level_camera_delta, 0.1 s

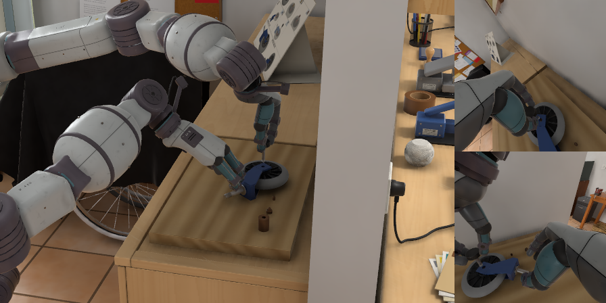R 2 809 1510, 41 84 36, 66 0 -76, 41, tips 21 26 153, 30 87 155, 6 87 155. L 90 776 1618, -1 100 0, -35 0 -94, 22, tips 21 -35 153, 30 -78 155, 6 -77 154. Camera 916, 0 45 90, 100 0 0

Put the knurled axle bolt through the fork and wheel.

R505508503502503498490t500506500i500495499m500497500 L500499500500500500485t501491498i500507498m499502499
